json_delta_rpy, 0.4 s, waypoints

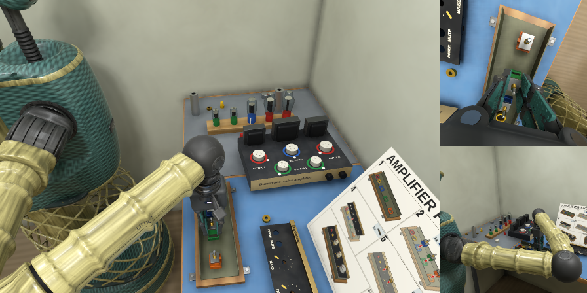R 520 -443 69, 0 0 -100, -100 2 0, 21. Base. Camera 526 -875 685, 5 76 -64, 99 -11 -5

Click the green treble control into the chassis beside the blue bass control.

{"arm": {"position": {"x": -0.2, "y": 0.2, "z": -2.5}, "grip": 0.01}}
